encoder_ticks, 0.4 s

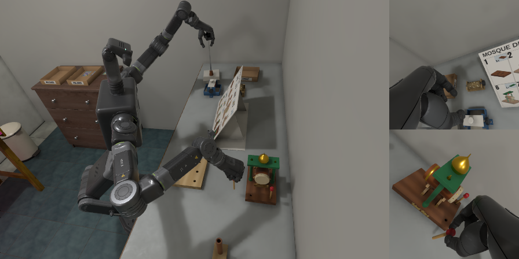R joints 76 90 -64 118 65 -70 50, 447 -448 119, 0 0 -100, 95 -32 0, 3, tips 15 33 124, 16 58 126, 7 45 63, -10 43 56, -22 41 51. L joints 114 45 -59 85 74 -105 33, 540 281 383, 0 0 -100, -100 1 0, 16, tips 15 -25 124, 15 -69 126, 6 -43 74, -10 -40 66, -21 -39 60. Torso joints 211. Base. Camera 257 -1026 925, 8 75 -66, 97 -20 -12
2918,3068,1324,3386,2783,1250,2621,3,15,33,124,16,58,126,7,45,63,-10,43,56,-22,41,51,3349,2564,1378,3012,2896,858,2429,16,15,-25,124,15,-69,126,6,-43,74,-10,-40,66,-21,-39,60,211,0,0,2048

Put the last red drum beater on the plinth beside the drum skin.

2964,2971,1283,3309,2689,1121,2802,0,16,47,120,18,44,121,7,45,62,-10,44,56,-21,41,52,3344,2566,1377,3014,2895,861,2429,16,15,-26,124,15,-68,125,6,-44,74,-10,-40,66,-21,-39,60,213,0,0,2048
